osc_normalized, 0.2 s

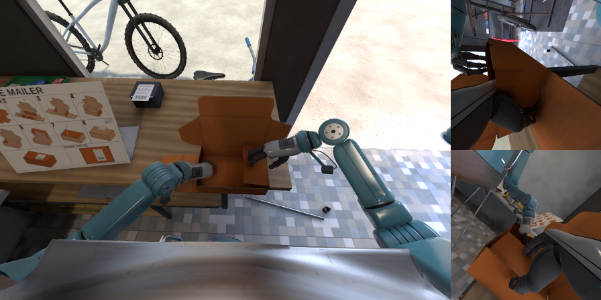R 390 -115 91, 0 30 -95, 1 95 30, 56, tips 15 11 125, 21 83 125, 4 82 125. L 419 98 18, 67 13 -73, -8 99 10, 0, tips 15 -36 124, 21 -48 125, 4 -50 125. Base. Head 1 57. Camera 122 2 593, 54 1 -84, 2 -100 0

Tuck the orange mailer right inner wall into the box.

[-0.001, 0.018, -0.055, 0.020, -0.012, 0.000, -0.20, 0.000, 0.000, 0.000, 0.007, 0.000, 0.001, 0.000, 0.000, 0.000, 0.000, 0.000, 0.000, 0.000, 0.000, 0.000, 1.00, 0.000, 0.000, 0.000, 0.000, -0.012, 0.001, -0.002, 0.005, -0.011, 0.000, 0.000, 0.000, 0.000, 0.000]
